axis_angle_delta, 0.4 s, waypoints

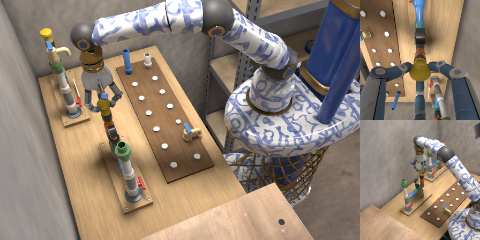R 605 -116 274, -1 1 -100, 86 -51 -1, 34, tips 0 -25 146, 23 13 146, -21 12 146. Base. Camera 681 648 1091, -25 -58 -78, -91 40 0

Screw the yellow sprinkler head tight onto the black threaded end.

position: -0.2 -0.1 -0.2; rotation: 0.00 0.01 -1.00 51.5; gripper: 2.0; thumb: 0.0 2.6 -1.3; index: -3.1 -2.0 -2.1; middle: 2.8 -1.7 -1.9
base: 0.0 0.0 0.0
